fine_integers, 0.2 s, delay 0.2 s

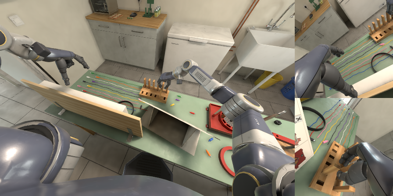R 615 -26 925, 1 5 -100, 22 98 5, 19, tips 15 30 125, 23 64 126, 6 64 126, -10 40 66, -21 39 60. L 402 382 1171, 0 0 -100, -98 18 0, 96, tips 15 12 123, 23 -106 124, 6 -106 125, -10 -40 66, -21 -39 60. Base. Camera 106 14 1470, 58 9 -81, 15 -99 0
61454,-2648,92505,3397,31152,740,1908,1517,2963,12475,2333,6372,12553,636,6371,12573,-995,4016,6599,-2110,3877,5970,40236,38208,117137,20155,-24054,-5,9600,1511,1229,12299,2324,-10556,12428,616,-10619,12530,-978,-4034,6595,-2142,-3934,5966,0,0,0

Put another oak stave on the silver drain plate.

61337,-1821,91929,2857,31230,843,1909,1443,2936,12479,2302,6340,12556,630,6385,12575,-999,4095,6589,-2158,3863,5974,40186,38129,117182,20159,-24064,-17,9600,1502,1200,12308,2310,-10567,12423,621,-10620,12530,-980,-4037,6590,-2122,-3943,5961,1,-6,3
